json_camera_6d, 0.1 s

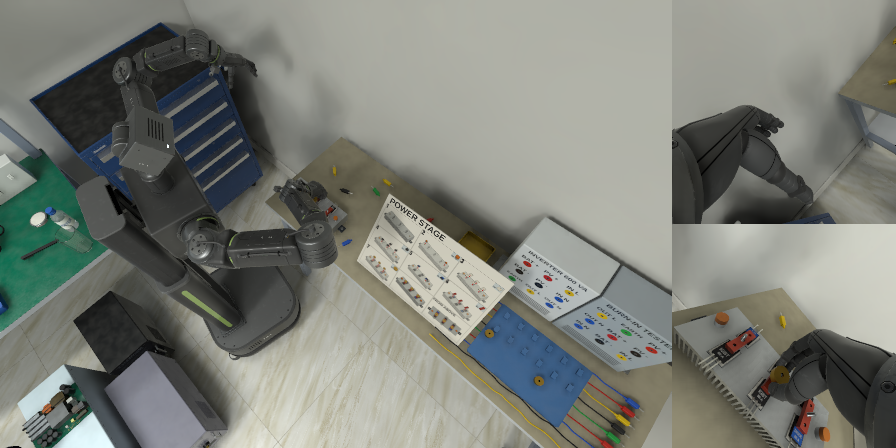R -83 -93 1353, 6 47 88, 54 -76 36, 22, tips 13 22 104, 18 57 105, 3 58 105, -11 56 103, -24 57 92. L -332 -514 1319, 6 47 88, -83 52 -22, 81, tips 13 10 103, 18 -89 104, 3 -90 105, -11 -90 102, -24 -88 86. Base. Camera 1211, -7 -47 -88
{"right": {"position": [-0.083, -0.093, 1.353], "rotation": [-0.837, -0.455, 0.305, 0.544, -0.756, 0.365], "gripper": 0.022, "thumb": [0.013, 0.022, 0.104], "index": [0.018, 0.057, 0.105], "middle": [0.003, 0.058, 0.105], "ring": [-0.011, 0.056, 0.103], "little": [-0.024, 0.057, 0.092]}, "left": {"position": [-0.332, -0.514, 1.319], "rotation": [0.556, 0.715, -0.424, -0.828, 0.517, -0.216], "gripper": 0.081, "thumb": [0.013, 0.010, 0.103], "index": [0.018, -0.089, 0.104], "middle": [0.003, -0.090, 0.105], "ring": [-0.011, -0.090, 0.102], "little": [-0.024, -0.088, 0.086]}, "base": [0.000, 0.000, 0.000]}

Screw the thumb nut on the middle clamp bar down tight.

{"right": {"position": [-0.083, -0.093, 1.354], "rotation": [-0.831, -0.462, 0.310, 0.553, -0.750, 0.363], "gripper": 0.002, "thumb": [0.016, 0.051, 0.092], "index": [0.017, 0.041, 0.099], "middle": [0.003, 0.050, 0.102], "ring": [-0.011, 0.053, 0.102], "little": [-0.023, 0.055, 0.092]}, "left": {"position": [-0.332, -0.515, 1.319], "rotation": [0.556, 0.714, -0.424, -0.828, 0.517, -0.216], "gripper": 0.081, "thumb": [0.013, 0.010, 0.103], "index": [0.018, -0.089, 0.104], "middle": [0.003, -0.090, 0.105], "ring": [-0.011, -0.090, 0.102], "little": [-0.024, -0.088, 0.086]}, "base": [0.000, 0.000, 0.000]}
